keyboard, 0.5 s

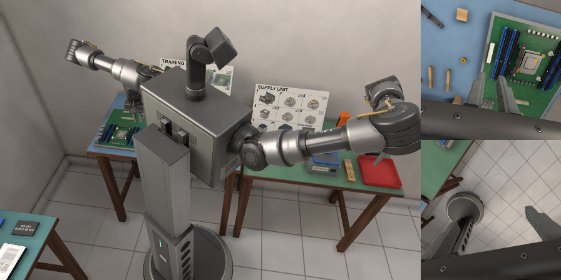R 577 808 724, 0 100 0, 74 0 -67, 110. L -342 1137 1215, 0 100 0, -99 0 13, 20. Base. Camera 2129, 3 73 69, 100 -4 0

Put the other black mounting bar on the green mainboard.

L> d13 f8 s7 e10
